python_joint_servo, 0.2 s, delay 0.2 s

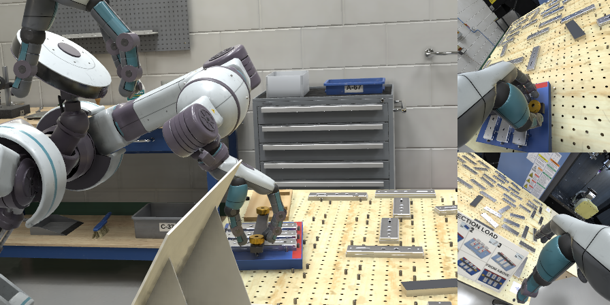R joints 32 116 32 52 112 -92 -22, 561 -810 443, 0 0 -100, 100 0 0, 119, tips 21 -14 152, 30 130 154, 6 130 155. L joints 150 -3 -99 94 82 -101 124, 659 -240 71, -1 1 -100, -86 -52 0, 36, tips 22 -29 153, 34 -86 154, 9 -86 154. Torso joints 272. Camera 944 -1650 521, -22 96 -19, 97 22 -6
right.servo_j([0.558, 2.020, 0.562, 0.903, 1.961, -1.613, -0.386])
right.gripper.move(0.119)
right.move_thumb(0.021, -0.014, 0.152)
right.move_index(0.030, 0.130, 0.154)
right.move_middle(0.006, 0.130, 0.155)
left.servo_j([2.610, -0.044, -1.720, 1.649, 1.438, -1.762, 2.163])
left.gripper.move(0.036)
left.move_thumb(0.022, -0.029, 0.153)
left.move_index(0.034, -0.086, 0.154)
left.move_middle(0.009, -0.086, 0.154)
torso.move(0.272)

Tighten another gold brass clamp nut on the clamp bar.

right.servo_j([0.559, 2.018, 0.561, 0.907, 1.960, -1.612, -0.384])
left.servo_j([2.570, -0.002, -1.683, 1.704, 1.350, -1.726, 2.039])
left.gripper.move(0.015)
left.move_thumb(0.021, -0.038, 0.153)
left.move_index(0.034, -0.075, 0.154)
left.move_middle(0.009, -0.078, 0.154)
torso.move(0.274)
